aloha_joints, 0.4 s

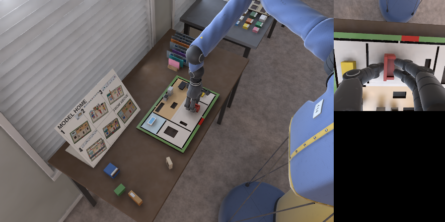R joints 88 54 -115 115 -65 -8 76, 601 -313 50, -6 5 -100, 30 95 4, 22, tips 0 -23 176, 15 21 178, -15 22 178. Torso joints 809. Base. Camera 526 592 1285, 14 -55 -82, -97 -26 1
[1.541, 0.938, -2.015, 2.013, -1.133, -0.140, 1.330, 0.14, 0.000, -0.023, 0.176, 0.015, 0.021, 0.178, -0.015, 0.022, 0.178, 0.809, 0.000, 0.000, 0.000]

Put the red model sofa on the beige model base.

[1.528, 0.946, -2.018, 2.032, -1.110, -0.207, 1.332, 0.04, 0.000, 0.004, 0.164, 0.015, -0.001, 0.169, -0.015, 0.001, 0.170, 0.809, 0.000, 0.000, 0.000]
